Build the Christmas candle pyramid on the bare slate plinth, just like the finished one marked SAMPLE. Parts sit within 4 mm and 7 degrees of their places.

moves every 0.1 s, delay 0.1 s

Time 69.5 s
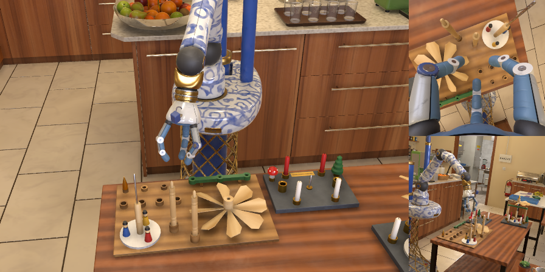C532 R477675497487591461426517565048t500468647i528516647m472516647e500585595

R462514476497511499500
R471518478496508500500
R480516485497505500500
R489510491
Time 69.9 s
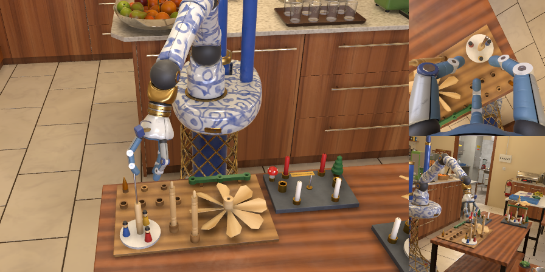C532 R458681486482590461439521577048t500468647i528516647m472516647e494595582

R496504496
R499501499
hold
hold
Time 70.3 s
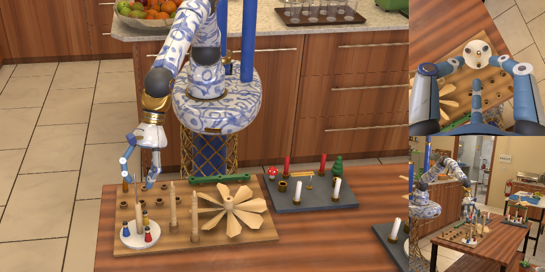C532 R456683485482590461440522577048t500468647i528516647m472516647e494596580

R499505498499501500500t500503500i496498500m503499500
R498512496499502500500t500505500i494497500m505498500
R496518494500503500500t500505500
R496521492499503500500t500505500i494497500m505497500
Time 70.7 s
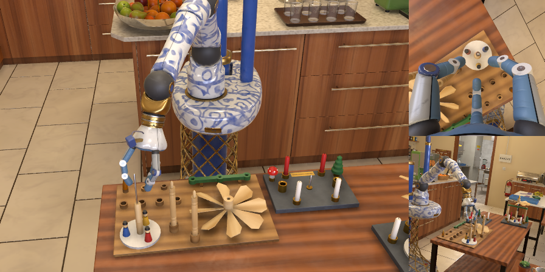C532 R456685484481590460441522578044t500470647i526514647m474515647e494597579

R495523492499502500500t500505500i494497500m504497500
R495522492499502500500t500505500m504497500
R496518492t500505500i494497500m505497500
R497513494t500505500i494497500m505497500
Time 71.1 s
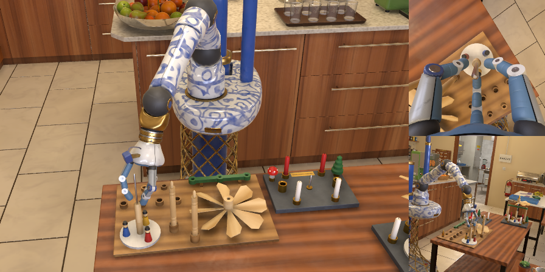C532 R454695480480590460444523580031t500476647i519511647m479512647e493603574

R499507497t500505500i495497500m505497500
R500502499t500505500i494497499m505497500
Rt500505500i494496499m505497500
Rt500505500i499499499m505497500
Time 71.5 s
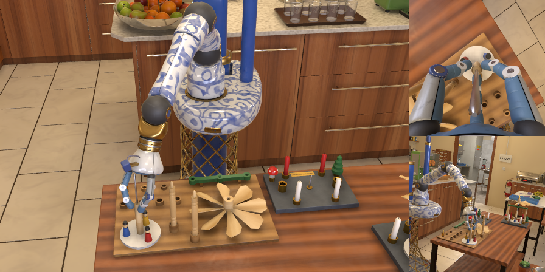C532 R453699478480589460445523580019t500482647i514508647m484509647e492606572

Rt500504498i494496497m506497497
Rt500513493i482490489m517491490
R500499500t500517490i476487484m521488485
R500494500i478487485m520488487
